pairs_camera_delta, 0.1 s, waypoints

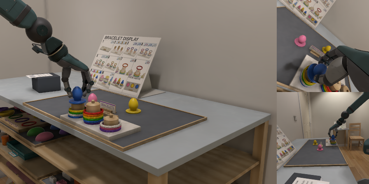R -205 2 1005, 0 97 23, 85 -12 52, 30, tips 15 24 124, 25 70 126, 6 69 126. Base. Camera 1135, 0 -97 -23

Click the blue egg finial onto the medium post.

position x=+0 y=-41 z=+1 rotation rx=+0.0 ry=-0.6 rz=-0.3 grip=+20 thumb thumb_x=+0 thumb_y=-10 thumb_z=+0 index index_x=-1 index_y=+10 index_z=+0 middle middle_x=+0 middle_y=+10 middle_z=-1 | base forward=+0 left=+0 turn_left=+0.0
